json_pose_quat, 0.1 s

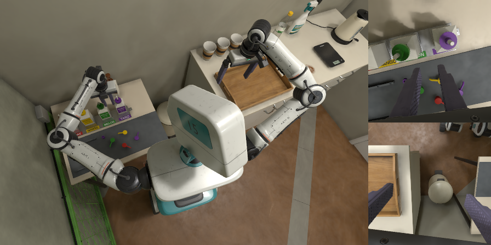R 360 -289 521, 0 0 -100, 0 100 0, 128. L 527 297 231, 1 0 -100, 5 -100 0, 30. Base. Camera -61 159 1231, 34 -22 -91, -29 -95 12
{"right": {"position": [0.360, -0.289, 0.521], "rotation": [0.000, 0.000, -1.000, -0.001], "gripper": 0.128}, "left": {"position": [0.527, 0.297, 0.231], "rotation": [0.001, 1.000, 0.026, 0.003], "gripper": 0.030}, "base": [0.000, 0.000, 0.000]}

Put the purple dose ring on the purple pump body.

{"right": {"rotation": [0.000, 0.000, -1.000, 0.000]}, "left": {"position": [0.495, 0.327, 0.209], "rotation": [0.002, 0.999, 0.048, -0.001]}}
